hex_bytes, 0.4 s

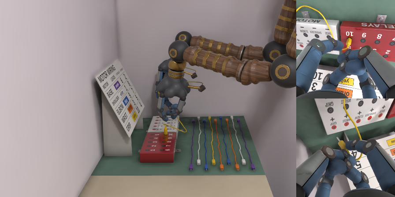R 32 453 1786, -43 87 -24, -73 -50 -47, 0, tips 0 17 153, 14 -1 179, 0 -24 111, -13 0 178. L 60 480 1543, -16 97 20, 60 26 -76, 0, tips 0 -11 160, 20 -1 179, 0 25 113, -20 0 179. Base. Camera 600, -2 25 97, 100 6 0

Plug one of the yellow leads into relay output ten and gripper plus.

7A276DA3A74C7A4940FFF800800800800800800800800800800800800800800800800800800FF5800808813800800800800800800800800800800800800
